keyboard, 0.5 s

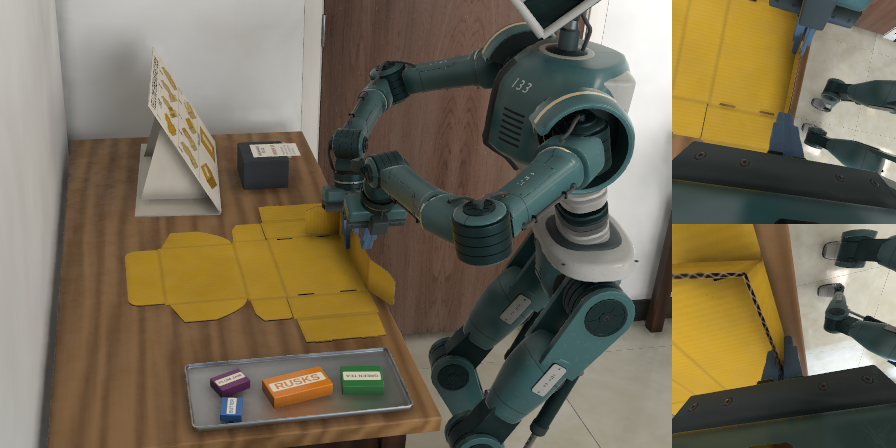R 72 943 1762, 5 98 -21, 97 0 23, 3. L 98 863 1616, -9 91 41, 98 0 22, 0. Base. Camera 976, 2 46 89, 100 -4 0

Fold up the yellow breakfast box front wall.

R> x3 L> d59 f45 s16 k2
